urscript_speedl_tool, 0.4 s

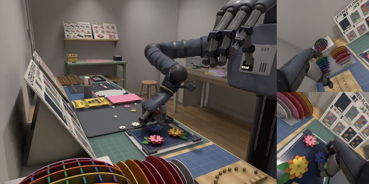R 64 317 656, 0 100 0, -90 0 -43, 28, tips 16 17 107, 16 77 108, 7 44 74, -10 40 66, -21 40 59. L 178 30 369, 0 100 0, 88 0 48, 96, tips 15 12 123, 21 -106 124, 4 -106 125, -13 -107 122, -28 -104 102. Base. Camera 345, 0 26 96, 100 -2 0

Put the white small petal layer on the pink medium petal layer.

speedl(in_tool([-0.088, 0.026, -0.066, 0.00, 0.00, -0.12]), a=5) # right
rq_move(189) # right
set_thumb([0.001, 0.007, -0.002]) # right
set_index([0.000, -0.008, -0.003]) # right
set_middle([0.000, 0.000, -0.003]) # right
set_ring([0.000, -0.001, -0.005]) # right
set_little([-0.001, 0.000, -0.003]) # right
speedl(in_tool([0.000, 0.000, 0.000, 0.00, 0.00, 0.00]), a=5) # left
rq_move(0) # left
set_thumb([0.000, 0.000, 0.000]) # left
set_index([0.000, 0.000, 0.000]) # left
set_middle([0.000, 0.000, 0.000]) # left
set_ring([0.000, 0.000, 0.000]) # left
set_little([0.000, 0.000, 0.000]) # left
set_base([0.000, 0.000, 0.000])
